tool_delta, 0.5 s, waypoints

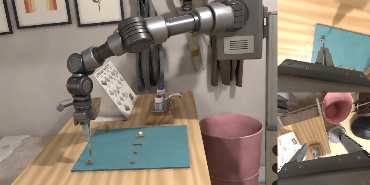R 290 165 1920, 1 100 0, 99 -1 -14, 110. L -244 460 1100, 0 100 0, 14 0 99, 5. Base. Camera 575, -3 26 96, 99 10 0

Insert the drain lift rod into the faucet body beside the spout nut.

R500500500 L426687468500500500495 B500500500
